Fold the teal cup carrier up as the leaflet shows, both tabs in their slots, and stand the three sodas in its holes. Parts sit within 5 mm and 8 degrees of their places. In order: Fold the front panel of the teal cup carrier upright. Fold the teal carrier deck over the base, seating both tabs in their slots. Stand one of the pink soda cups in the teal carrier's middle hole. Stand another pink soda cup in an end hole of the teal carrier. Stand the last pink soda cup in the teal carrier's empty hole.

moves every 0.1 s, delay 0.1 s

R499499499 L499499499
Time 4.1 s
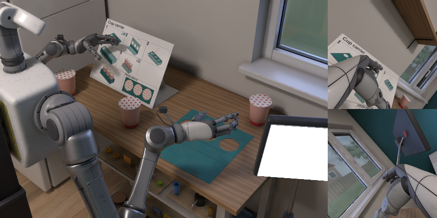C536 R544703530559510580580479444104t509490633i525612635m507613635r489613631e462758443 L435710661585512449447523418104t509510633i525388635m507387635r489387631e313747619

B495500500
B483499499
B467498499
B454497498
B448497498
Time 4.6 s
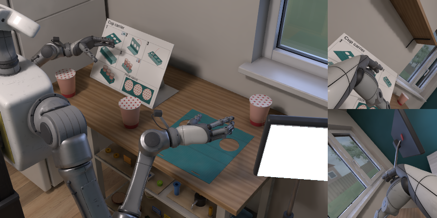C536 R538703523559511580580479443104t509490633i525612635m507613635r489613631e457758438 L430711654585512448447523419104t509510633i525388635m507387635r489387631e308747614

B450498498
B458498499
B472498499
hold
hold
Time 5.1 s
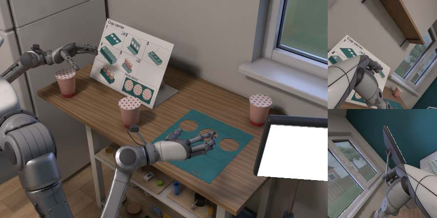C536 R522703505560510580579479443104t509490633i525612635m507613635r489613631e441758421 L415710637585512448447524419104t509510633i525388635m507387635r489387631e294747597

hold
R500500500
hold
hold
hold
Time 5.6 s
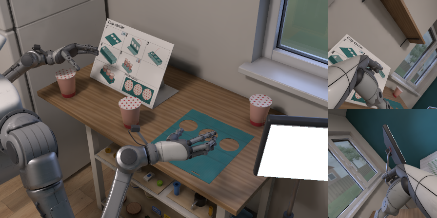C536 R523703506560510579579479443104t509490633i525612635m507613635r489613631e441758420 L416710638584512448447523419104t509510633i525388635m507387635r489387631e294747597

hold
hold
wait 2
Lt501495501i500497499m500499500
Lt504473505i501484493m500490499r500496499
Lt511435500i503469481m499475495r498487496
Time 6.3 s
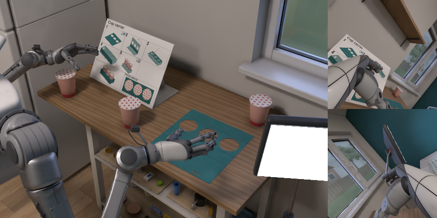C536 R523703506560510579579479443104t509490633i525612635m507613635r489613631e441758420 L416710638584512448447523419104t509509633i525387635m507387635r489387631e294747597

Lt517408479i503465474m499463487r495468484
Lt517417465i503475479m498462478r494469482
Lt511451470i501488488m499479486r495474480
Li501495494m499490491r497490491
Lt502493492m500498498r499497497
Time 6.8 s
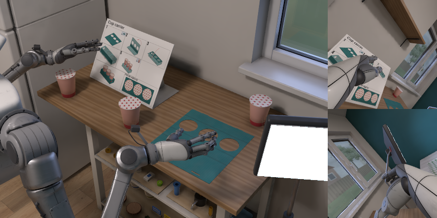C536 R523703506560510579579479443104t509490633i525612635m507613635r489613631e441758420 L416710638584512448447523419043t528403609i528349609m505340616r482350612e294747597

Lt500499498i502505505m500524515r500514511
Lt499506500i502519514m500586517r503563522
Lt498513501i503520515m501613475r507604491
Lt497516500i502518511m501582437r507590446
Lt498511499i501509504m501530443r505544436
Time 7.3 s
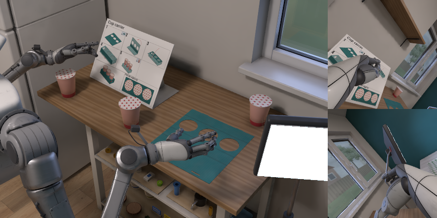C536 R523703506560510579579479443104t509490633i525612635m507613635r489613631e441758420 L416710638584512448446523419000t529403603i530368626m505427628r484416628e294747597

hold
Lt500502500i500501500
Lt500501500i500500499r500499497
Ri499500500m500498500 Lt500500499i500500499m500500497
Ri497500500m499479498r500489501 Lt500501500
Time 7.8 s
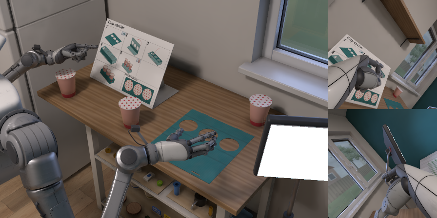C536 R523703506560510579579479443104t509490633i525612635m507613635r489613631e441758420 L416710638584512448447523419000t527414602i531384633m506457572r489460564e294747597

Ri494500500m498453484r499455493
Ri493500500m500443458r499437468
Rm501460455r500448443
Rm502484469r500478451 Lt500499499
Rm501496488r501496478
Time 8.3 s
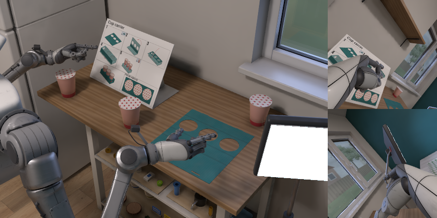C536 R523703506560510579579479443075t509490633i517611635m506551596r488547598e441758420 L416710638584512448447523419000t527415603i530386634m505457570r489459563e294747597

Rm500499493r501500493
Rt500502501i499500500m500500495r501500497
R500501502499498501500t501506501i500496501 L504496494500500502500
R501502505496496502500t502509501i500493501 L511491486499501504500
R503505510493493504500t502510500i500491500 L520485476499502508500
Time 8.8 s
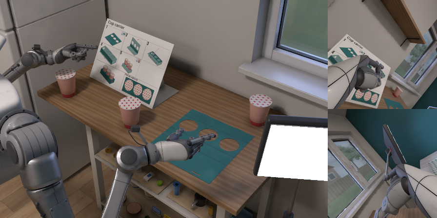C536 R523704507558512580581479445068t509493634i516608636m507547581r489543572e443757419 L417709636584514448446522419000t527415602i530386634m505457570r489459563e295747598

R505507514490490506500i500490499 L528480466499502511500
R506508517489488507500i500490498 L532478461499503513500
R505508517488487507500t501502499i500490495e537468480 L534478459500504514500
R504509518487487507500t501505500i500490492e537464481 L534481459502504514500
R504509518487487506500t502509496i500491490e535463484 L535485458503505515500
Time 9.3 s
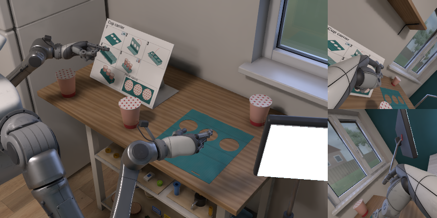C536 R525708515542530586591480463050t511503634i517591633m507547581r489543572e456747412 L431701620577528443439509421000t527415602i530386634m505457570r489459563e311746606

R504508518488486505500t502510492i500491493 L535490458504506515500
R504508518487486504500t503510490i501491497 L536495457505506515500
R504508518487486503500t502509492i500497499 L536501458507506515500
R505507519487486503500t502510496i500496500 L535507458508506515500
R504508519487486503500t501508498i500498500 L533513459509506513500
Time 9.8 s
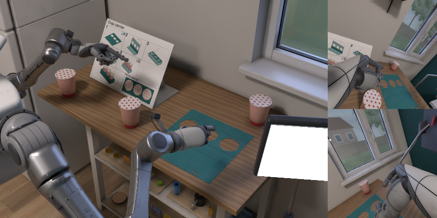C536 R527715525517552583598482491028t514518624i517577623m507547581r489543572e472728407 L450699597561552440431497428000t527415602i530386634m505457570r489459563e339735620

R504508520487486502500t499499503i501496499m500500499r500500499 L532518460511505512500
R503508520488485501500t499508500i502486495m500500497r500500497 L531523461512505510500
R504508520488486501500t500496499i500500501m501500500r500501500 L530527463512505509500
R504508520488486501500t500499498i499504502m500500501r500500501e527463515 L528530464513504508500
R504508521487486500500t500500499 L526532465513503507500
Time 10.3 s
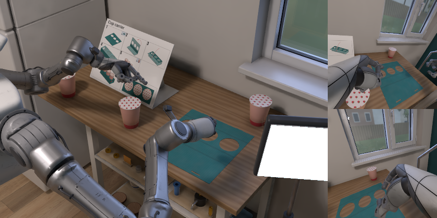C536 R529721535495570571597487520015t516526623i518568621m507547579r489543570e487710410 L468711577541574448425495434000t527415602i530386634m505457570r489459563e365728618

R504508521487486499500 L525534466513503505500
R503508522488485499500 L524536468514503504500
R503508523488485499500 L523538469514502503500
R503509523488486499500t500501500 L523538469514502502500
R503510524488486499500 L522540469514502501500
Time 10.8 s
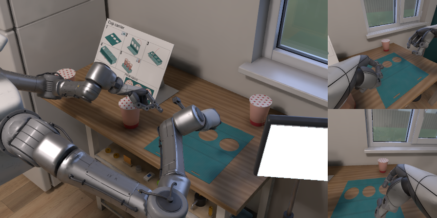C536 R531728547479585547587494549019t516526622i517575624m507547580r489543571e501695425 L483733558530590469422504438000t527415602i530386634m505457570r489459563e385728605

R503510525488486498500 L522541470514502499500e521504474
R502510526488486497500 L521542470514501498500e520504472
R502511527487486497500 L520542470514501498500e519506469
R503512528487487497500 L517537474512501498500e516506471
R503513529488487497500 L513528481509501498500e512504476
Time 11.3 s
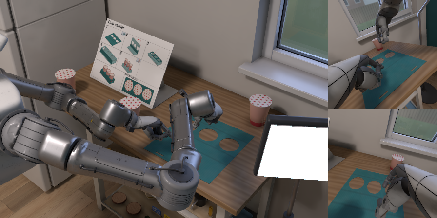C536 R533734559473593523573504568018t516526622i517575624m507547580r489543571e506692442 L494753545529595491420518443000t527415602i530386634m505457570r489459563e394730593

R502514530488487497500 L507516489505500498500e507503485
R502514531488487496500 L502506495
R503516534488487495500 L499501499500500499500
R504519538488487495500
R504522542489487495500
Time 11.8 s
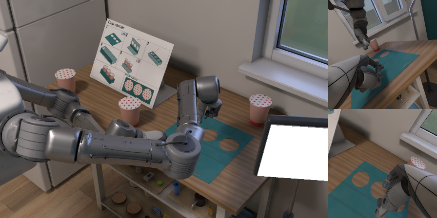C536 R535743574475597495554518582018t516526622i517575624m507547580r489543571e508692470 L498762539531595500420525445000t527415602i530386634m505457570r489459563e397731586

R504524545491487493500
R503522541493490493500
R503517532495493494500
R502510519498496495500
R500503507500498497500
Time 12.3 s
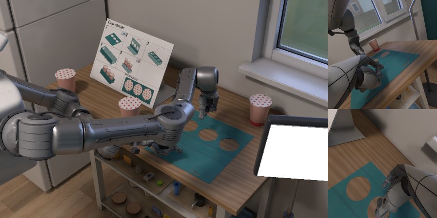C536 R538755594486596475538528588018t516526622i517575624m507547580r489543571e499692504 L498762540531595499420525445000t527415602i530386634m505457570r489459563e397731586

hold
hold
hold
hold
L498499501
